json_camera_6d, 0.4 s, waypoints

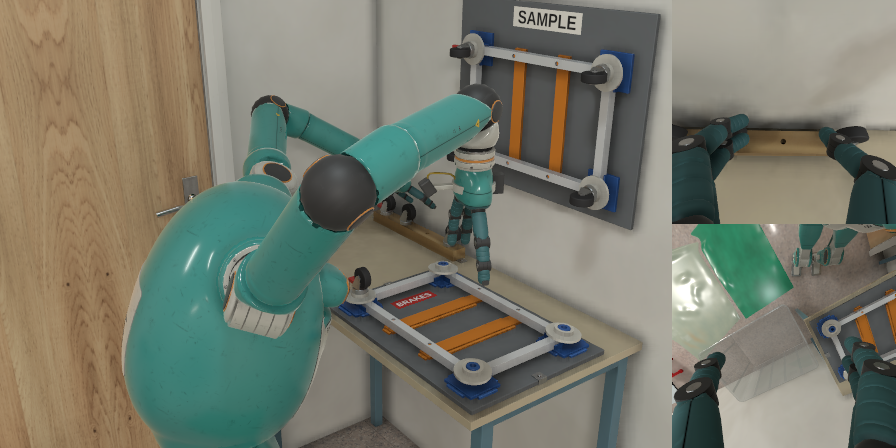R 212 48 1194, 3 93 38, -11 -37 92, 126, tips 0 -75 146, 12 74 147, -12 74 147. L 241 -68 2148, 67 46 59, 51 30 -81, 77, tips 0 48 145, 12 -46 146, -12 -47 147. Base. Camera 1691, -3 -93 -38
{"right": {"position": [0.212, 0.048, 1.194], "rotation": [-0.994, 0.068, -0.086, -0.106, -0.373, 0.922], "gripper": 0.126, "thumb": [0.000, -0.075, 0.146], "index": [0.012, 0.074, 0.147], "middle": [-0.012, 0.074, 0.147]}, "left": {"position": [0.241, -0.068, 2.148], "rotation": [0.545, -0.838, 0.033, 0.509, 0.299, -0.807], "gripper": 0.077, "thumb": [0.000, 0.048, 0.145], "index": [0.012, -0.046, 0.146], "middle": [-0.012, -0.047, 0.147]}, "base": [0.000, 0.000, 0.000]}

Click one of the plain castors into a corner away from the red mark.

{"right": {"position": [0.213, 0.048, 1.194], "rotation": [-0.994, 0.068, -0.086, -0.105, -0.372, 0.922], "gripper": 0.126, "thumb": [0.000, -0.075, 0.146], "index": [0.012, 0.074, 0.147], "middle": [-0.012, 0.074, 0.147]}, "left": {"position": [0.213, -0.085, 2.224], "rotation": [0.539, -0.841, 0.052, 0.539, 0.296, -0.789], "gripper": 0.078, "thumb": [0.000, 0.048, 0.145], "index": [0.012, -0.047, 0.146], "middle": [-0.012, -0.048, 0.147]}, "base": [0.000, 0.000, 0.000]}
